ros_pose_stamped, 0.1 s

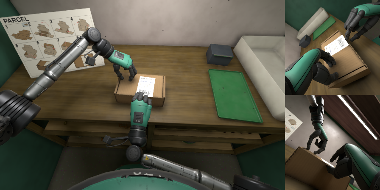R 410 38 89, 89 -5 -46, 46 -3 89, 5, tips 15 32 124, 16 61 125, 6 44 74, -10 41 66, -21 39 59. L 520 108 94, 1 -3 -100, 2 100 -3, 23, tips 15 -28 124, 23 -66 126, 6 -66 125, -10 -40 66, -21 -39 60. Base. Head 3 50. Camera 106 4 539, 58 4 -82, 6 -100 0
right_pose: {position: {x: 0.4101, y: 0.0382, z: 0.0888}, orientation: {x: 0.622, y: 0.586, z: 0.359, w: 0.375}}
right_gripper: {position: 0.0050}
right_thumb: {thumb_x: 0.0151, thumb_y: 0.0324, thumb_z: 0.1241}
right_index: {index_x: 0.0157, index_y: 0.0609, index_z: 0.1254}
right_middle: {middle_x: 0.0064, middle_y: 0.0439, middle_z: 0.0741}
right_ring: {ring_x: -0.0097, ring_y: 0.0405, ring_z: 0.0662}
right_little: {little_x: -0.0210, little_y: 0.0390, little_z: 0.0593}
left_pose: {position: {x: 0.5203, y: 0.1078, z: 0.0941}, orientation: {x: 0.011, y: 1.000, z: -0.013, w: 0.007}}
left_gripper: {position: 0.0234}
left_thumb: {thumb_x: 0.0151, thumb_y: -0.0278, thumb_z: 0.1238}
left_index: {index_x: 0.0233, index_y: -0.0662, index_z: 0.1255}
left_middle: {middle_x: 0.0060, middle_y: -0.0662, middle_z: 0.1253}
left_ring: {ring_x: -0.0098, ring_y: -0.0400, ring_z: 0.0659}
left_little: {little_x: -0.0213, little_y: -0.0393, little_z: 0.0598}
base: {forward: 0.0000, left: 0.0000, turn_left: 0.000}
head: {pan: 0.056, tilt: 0.879}

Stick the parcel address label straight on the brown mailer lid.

right_pose: {position: {x: 0.4131, y: 0.0383, z: 0.0876}, orientation: {x: 0.623, y: 0.587, z: 0.358, w: 0.373}}
right_gripper: {position: 0.0049}
right_thumb: {thumb_x: 0.0153, thumb_y: 0.0326, thumb_z: 0.1240}
right_index: {index_x: 0.0156, index_y: 0.0608, index_z: 0.1249}
right_middle: {middle_x: 0.0064, middle_y: 0.0439, middle_z: 0.0742}
right_ring: {ring_x: -0.0098, ring_y: 0.0407, ring_z: 0.0655}
right_little: {little_x: -0.0209, little_y: 0.0396, little_z: 0.0586}
left_pose: {position: {x: 0.5199, y: 0.1077, z: 0.0871}, orientation: {x: 0.010, y: 1.000, z: -0.016, w: 0.004}}
left_gripper: {position: 0.0251}
left_thumb: {thumb_x: 0.0151, thumb_y: -0.0262, thumb_z: 0.1243}
left_index: {index_x: 0.0233, index_y: -0.0664, index_z: 0.1256}
left_middle: {middle_x: 0.0060, middle_y: -0.0664, middle_z: 0.1253}
left_little: {little_x: -0.0210, little_y: -0.0394, little_z: 0.0599}
base: {forward: 0.0001, left: 0.0000, turn_left: 0.000}
